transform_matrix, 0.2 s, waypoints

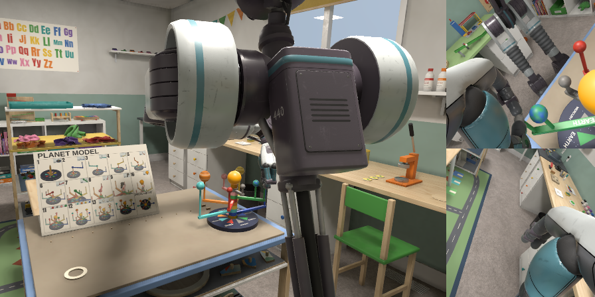R 884 -410 352, 1 0 -100, 100 0 1, 119, tips 21 -14 152, 30 130 154, 6 130 155. L 506 -188 159, -1 1 -100, 98 -18 -1, 0, tips 24 -42 133, 27 -71 134, 9 -55 81. Camera -546 316 536, 94 -29 -20, -29 -96 3
right matrix: -0.002 1.000 0.006 0.884 1.000 0.002 0.001 -0.410 0.001 0.006 -1.000 0.352; gripper: 0.119; thumb: 0.021 -0.014 0.152; index: 0.030 0.130 0.154; middle: 0.006 0.130 0.155
left matrix: 0.179 0.984 -0.007 0.506 0.984 -0.179 0.006 -0.188 0.004 -0.008 -1.000 0.159; gripper: 0.000; thumb: 0.024 -0.042 0.133; index: 0.027 -0.071 0.134; middle: 0.009 -0.055 0.081

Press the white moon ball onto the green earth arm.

left matrix: 0.179 0.984 -0.009 0.506 0.984 -0.179 0.007 -0.188 0.005 -0.010 -1.000 0.149; thumb: 0.026 -0.053 0.129; index: 0.029 -0.061 0.129; middle: 0.008 -0.056 0.080
